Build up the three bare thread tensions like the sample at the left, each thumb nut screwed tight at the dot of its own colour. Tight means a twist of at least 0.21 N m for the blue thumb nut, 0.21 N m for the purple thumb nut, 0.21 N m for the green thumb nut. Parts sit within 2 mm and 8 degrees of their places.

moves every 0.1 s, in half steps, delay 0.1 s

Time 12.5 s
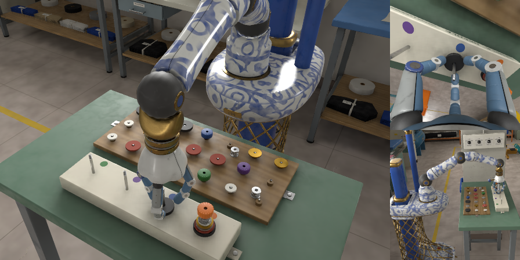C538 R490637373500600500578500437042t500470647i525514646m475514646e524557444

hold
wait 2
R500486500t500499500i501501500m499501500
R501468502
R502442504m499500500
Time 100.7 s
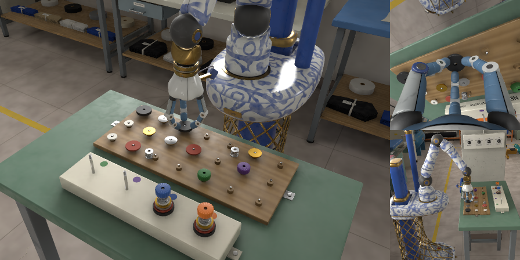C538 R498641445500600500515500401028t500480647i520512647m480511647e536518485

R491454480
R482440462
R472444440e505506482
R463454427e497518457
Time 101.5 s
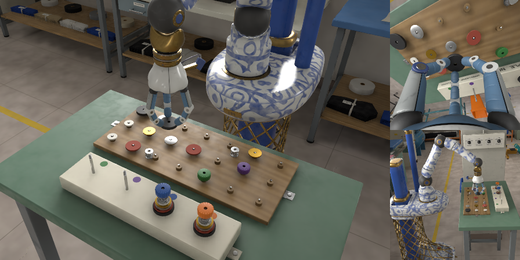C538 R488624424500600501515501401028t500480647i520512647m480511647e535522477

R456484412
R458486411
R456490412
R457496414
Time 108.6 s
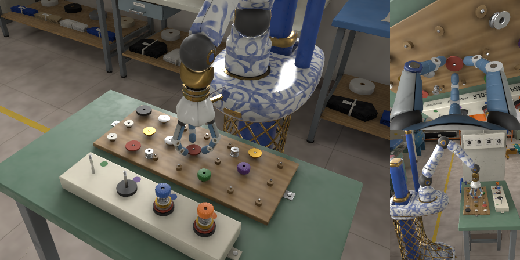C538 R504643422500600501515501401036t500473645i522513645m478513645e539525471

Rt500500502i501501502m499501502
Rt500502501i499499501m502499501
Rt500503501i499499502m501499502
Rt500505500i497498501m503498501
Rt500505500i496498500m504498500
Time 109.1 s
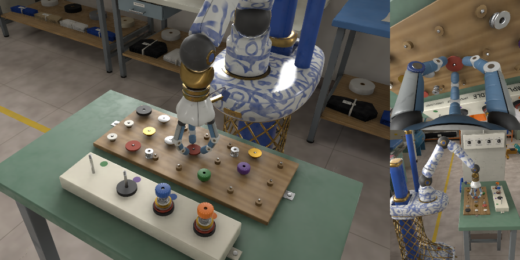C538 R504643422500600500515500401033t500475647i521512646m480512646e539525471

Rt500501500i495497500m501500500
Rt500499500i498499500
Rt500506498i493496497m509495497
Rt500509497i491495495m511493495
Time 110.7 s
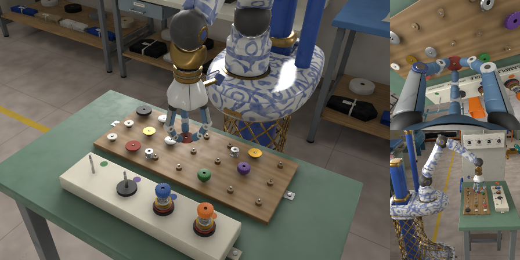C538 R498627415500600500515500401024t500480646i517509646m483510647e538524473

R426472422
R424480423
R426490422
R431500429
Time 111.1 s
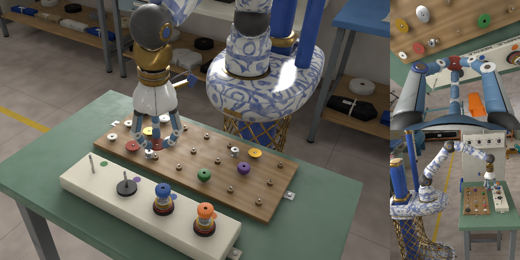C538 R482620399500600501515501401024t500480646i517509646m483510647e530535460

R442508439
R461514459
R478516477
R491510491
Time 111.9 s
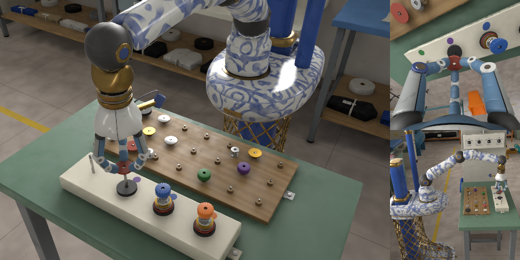C538 R469623385500600500515500401024t500480646i517509646m483510647e517553449

hold
R500504500
R500508500
R499510498
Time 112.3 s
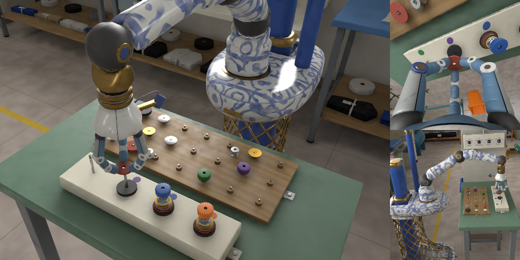C538 R469623384500600500515500401024t500480646i517509646m483510647e517553450

R500512500
R500518500
R500524500
R500532500
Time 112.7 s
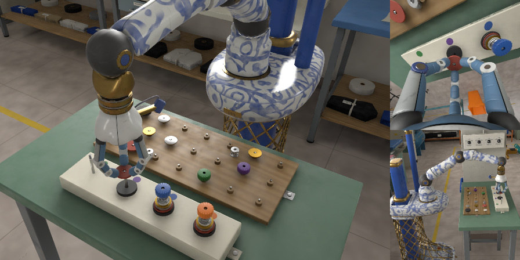C538 R469626384500600500515500401024t500480646i517509646m483510647e517553449

R500538500
R500536500
R498528501
R498516501
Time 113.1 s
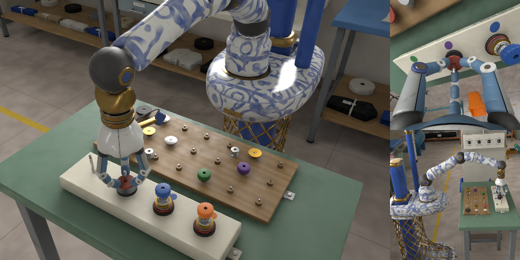C538 R469634384500600500515500401024t500480646i517509646m483510647e517555448

R500508500
Rt500509495i487493493m514493492
Rt500500499i498500498m502499498
Rt500493500i506504500m494504499
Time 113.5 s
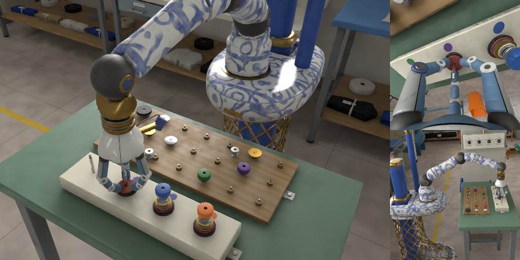C538 R469636384500600500515500401024t500480646i517509646m483510647e517556447

Rt500491501i507505500m493505500
Ri507505501
Rt500497501i503502501
hold
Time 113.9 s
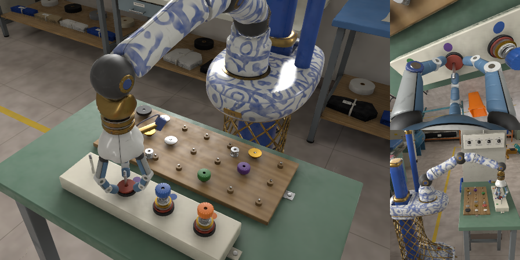C538 R469636384500600500515500401039t500472646i523513646m477514646e517556447

Rt500501500
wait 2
R500486500t500499500i501500500m499500500
R501468502
R503444505
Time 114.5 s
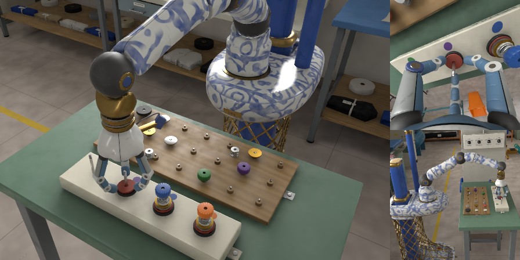C538 R469634384500600500515500401041t500472647i524514647m475514646e517556448

R505428511
R514438535e526450523
R526462561
R539486581
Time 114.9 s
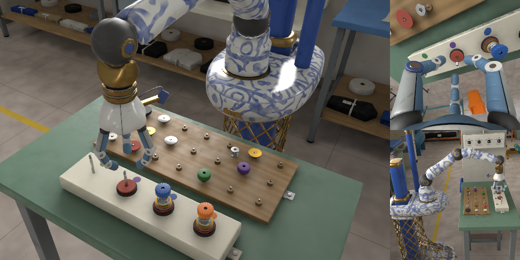C538 R471622390500600499515499401042t500471647i525514647m475514646e520548452

R542504593
R543516595
R544522592
R544526592
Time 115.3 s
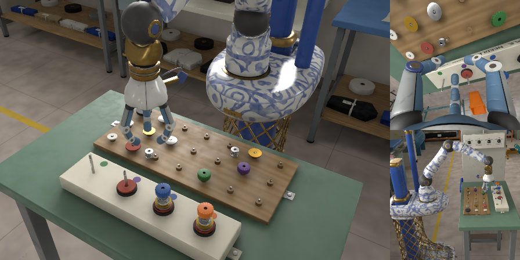C538 R480623409499600499515499401042t500471647i525514647m475514646e529531465

R542532589
R533538575
R525540557
R516534534
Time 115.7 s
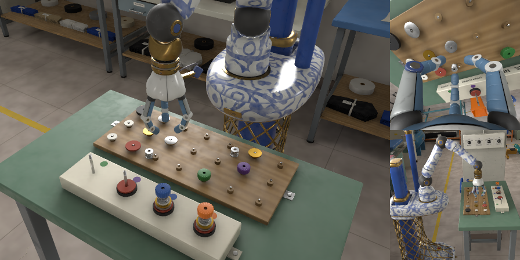C538 R488631427499600499515499401042t500471647i525514647m475514646e534523476

R508524516
R503514505
hold
hold
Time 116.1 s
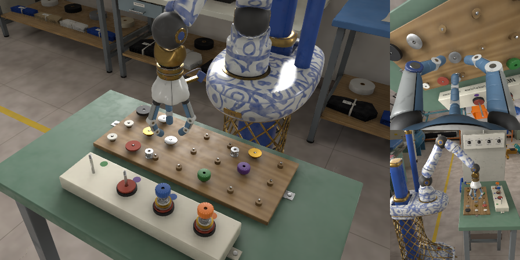C538 R490635431500600500515500401042t500471647i525514647m475514646e534522477

hold
hold
R499508498
R499518498
R500522500
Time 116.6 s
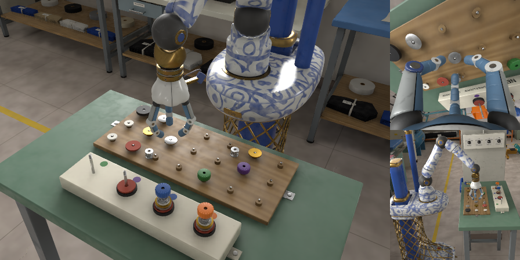C538 R490637430500600500515500401042t500471647i525514647m475514646e534523476

R500524500
R500520500
R500516500t500503500i497499500m502499500
R500510500t500503499i496498498m503498499
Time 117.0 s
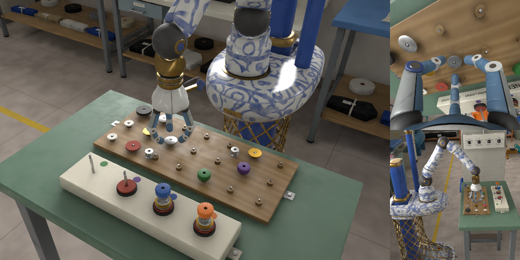C538 R490641430500600500515500401042t500471647i525514647m475514646e532524474

R500506500t500508497i489494496m509495497
Rt500502500i498499500m501499500
Rt500505499i495497499m505497499
Rt500499502i502501502m499501502
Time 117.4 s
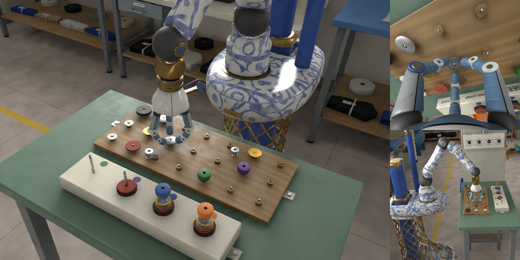C538 R490642430500600500515500401027t500478645i518510645m481511645e532525473

Rt500503501i498499501m502499501
Rt500503501m502499501
Rt500505500i497498500m504498500
Rt500505500i496498500m504498500
Rt500505500i496498500m504498500
Rt500505500i496498500m504498500
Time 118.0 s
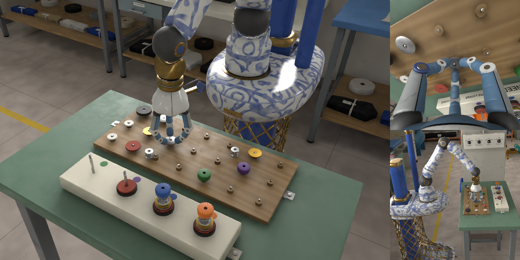C538 R490642430500600500515500401020t500482647i516509646m484509646e532525473

Rt500505500i501500500m500500501
Rt500504498i496497498m504498498
Rt500509495i488493494m511493494
Rt500514492i482489489m518489489
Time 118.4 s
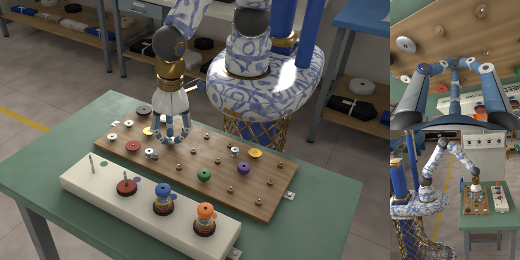C538 R489642430500600500515500401018t500485647i515509647m485509647e532525473

Rt500516492i480488488m520489488
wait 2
R500486500e510496502
R498466496
R491442482
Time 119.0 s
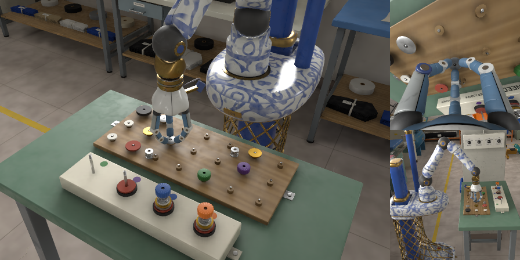C538 R490641430500600500515500401018t500485647i515509647m485509647e533525473

R482428462
R470434437
R461450419
R457462410
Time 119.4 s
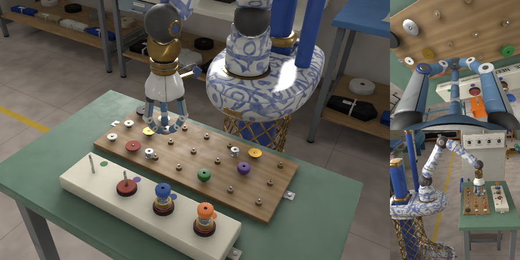C538 R486628422500600500515500401018t500485647i515509647m485509647e534524474

R455472406
R456482403
R456490402
R458498411
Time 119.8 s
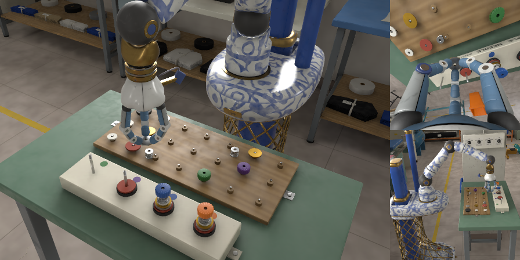C538 R477621402500600501515501401018t500485647i515509647m485509647e527535461

R465506426
R477512451
R487516473
R495510489
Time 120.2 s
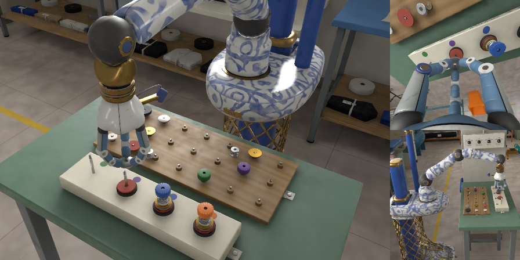C538 R469621386500600501515501401018t500485647i515509647m485509647e518551451

hold
R500500500
hold
hold
hold
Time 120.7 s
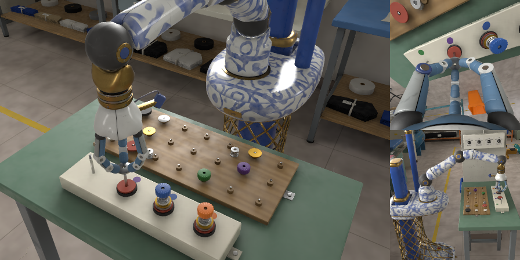C538 R469623384500600500515500401018t500485647i515509647m485509647e517552450

hold
hold
R498498501
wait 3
R499504503
R499508503
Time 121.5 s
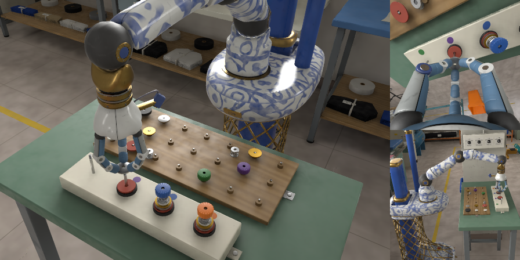C538 R469623385500600500515500401018t500485647i515509647m485509647e517552450

R499510503
R501514502
R500518500
R500522500
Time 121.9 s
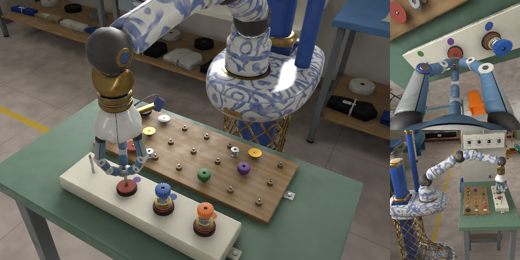C538 R469625385500600500515500401018t500485647i515509647m485509647e517552450

R498528501e505510491
R500534500
R500532500
R500524500
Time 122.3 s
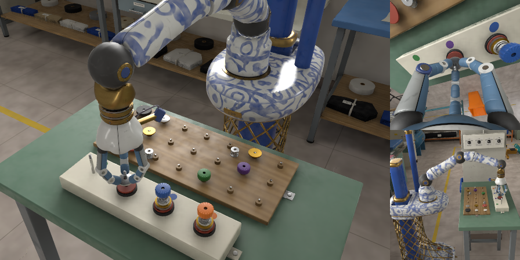C538 R469632385500600500515500401018t500485647i516509647m485509647e517554448

R500516500
R498508501t500515492m519488488
R498502501t500509494i485492491m513491491
Rt500498498i497498497m502498497
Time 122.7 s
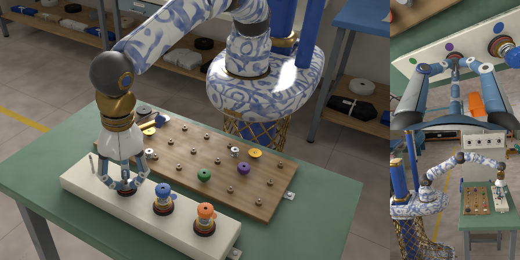C538 R469635385500600500515500401018t500485647i516509647m485509647e517555448

Rt500491500i505503499m494502499
Rt500490501i506504500m493504501
Ri507504500m493504501
Rt500497500i503502500
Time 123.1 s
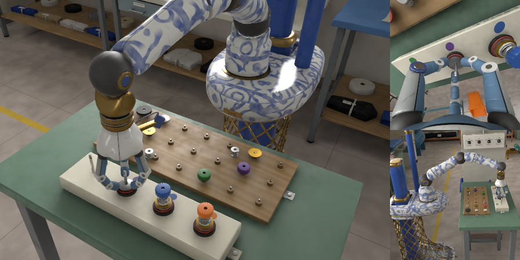C538 R468635385500600500515500401030t500476647i520511646m480511646e517555448

Rm499501500
hold
hold
R502484499t500496500i503502500m497502500
R503466501
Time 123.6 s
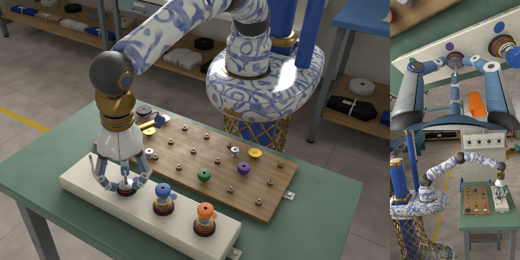C538 R468635385500600500515500401035t500475646i522513646m478513647e517555448

R507444506
R518432509
R548444522
R576468535
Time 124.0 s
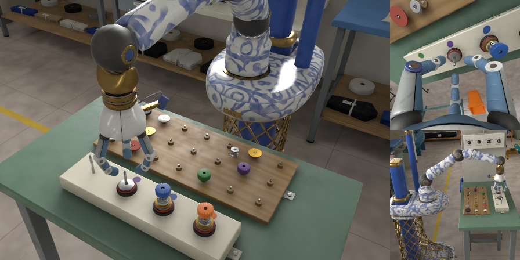C538 R471623386500600499515499401042t500471646i525514646m475515647e519550450

R593488542
R597500545
R599508546
R599510546e558456543
